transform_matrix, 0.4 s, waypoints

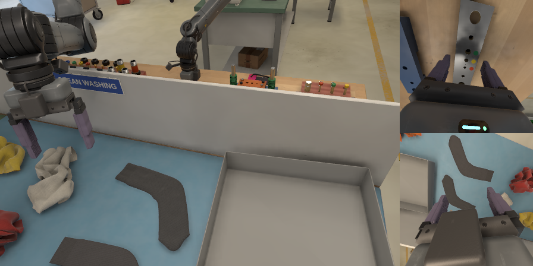R 598 -221 386, 24 0 -97, 0 -100 0, 94. L -48 85 37, 0 0 -100, -88 48 0, 72. Base. Camera 1017 15 727, -75 6 -66, 16 98 -9
right matrix: 0.970 0.001 0.243 0.598 0.001 -1.000 0.000 -0.221 0.243 0.000 -0.970 0.386; gripper: 0.094
left matrix: -0.477 -0.879 0.001 -0.048 -0.879 0.477 0.001 0.085 -0.001 0.000 -1.000 0.037; gripper: 0.072
base: 0.000 0.000 0.000

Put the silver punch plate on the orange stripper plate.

left matrix: -0.477 -0.879 0.001 -0.048 -0.879 0.477 0.000 0.083 -0.001 0.000 -1.000 0.015
